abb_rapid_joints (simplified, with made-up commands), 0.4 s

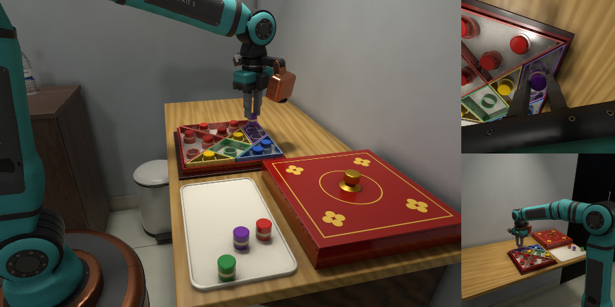R joints -20 3 105 0 72 73, 637 210 82, 0 0 -100, 80 60 0, 26. Camera 499 -579 366, 8 88 -46, 100 -10 0
MoveAbsJ [-20.0,2.8,104.9,-0.1,72.1,73.3], v10, fine, tool0;
g_MoveTo 26.1;

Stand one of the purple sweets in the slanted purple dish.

MoveAbsJ [-20.0,3.0,105.4,-0.1,71.4,73.3], v10, fine, tool0;
g_MoveTo 23.1;
